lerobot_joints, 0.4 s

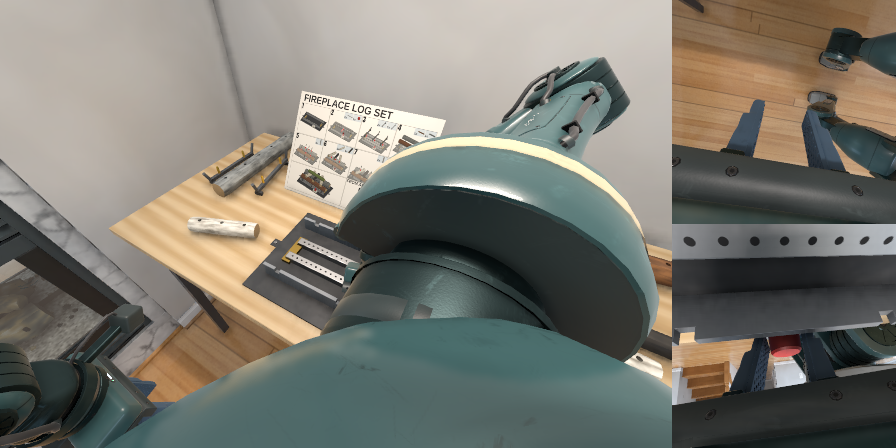R joints 64 107 -116 139 -76 47 -100, 117 -258 44, -20 61 -77, -95 -30 0, 33. L joints 92 23 -107 119 -98 64 8, 329 6 91, 0 -18 -98, -100 -1 0, 40. Torso joints 397. Base. Head -59 46. Camera 71 -69 526, 36 -60 -72, -86 -51 0
{"right_j1.pos": 63.8, "right_j2.pos": 107.1, "right_j3.pos": -116.2, "right_j4.pos": 138.6, "right_j5.pos": -76.1, "right_j6.pos": 46.8, "right_j7.pos": -100.0, "right_grip.pos": 30, "left_j1.pos": 92.4, "left_j2.pos": 22.8, "left_j3.pos": -107.5, "left_j4.pos": 119.1, "left_j5.pos": -97.9, "left_j6.pos": 64.5, "left_j7.pos": 8.0, "left_grip.pos": 37, "t1.pos": 396.6, "forward.pos": 0.0, "left.pos": 0.0, "turn_left.pos": 0.0, "pan.pos": -59.0, "tilt.pos": 45.9}

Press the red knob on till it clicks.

{"right_j1.pos": 63.8, "right_j2.pos": 107.8, "right_j3.pos": -115.7, "right_j4.pos": 139.4, "right_j5.pos": -76.3, "right_j6.pos": 47.3, "right_j7.pos": -99.6, "right_grip.pos": 38, "left_j1.pos": 92.3, "left_j2.pos": 22.8, "left_j3.pos": -107.5, "left_j4.pos": 119.1, "left_j5.pos": -98.0, "left_j6.pos": 64.5, "left_j7.pos": 8.0, "left_grip.pos": 37, "t1.pos": 396.6, "forward.pos": 0.2, "left.pos": 0.0, "turn_left.pos": 0.0, "pan.pos": -58.9, "tilt.pos": 45.9}
